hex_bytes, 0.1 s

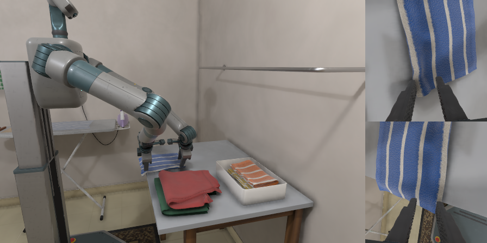R -211 543 1164, -14 82 56, 20 58 -79, 37. L -12 543 1215, -14 82 56, -21 -58 79, 38. Base. Camera 1392, 0 24 97, 100 0 0

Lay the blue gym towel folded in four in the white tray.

7F07F277376F7E27BBAED8098447948928117ABAEB800800800
